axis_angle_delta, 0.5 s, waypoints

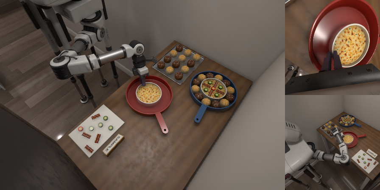R 646 -16 43, 31 -13 -94, 87 -36 34, 9. Camera 1032 -456 830, -36 40 -84, 75 66 0

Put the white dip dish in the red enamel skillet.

position: 0.0 -0.1 -0.6; rotation: -0.46 0.88 -0.07 0.5; gripper: 2.1
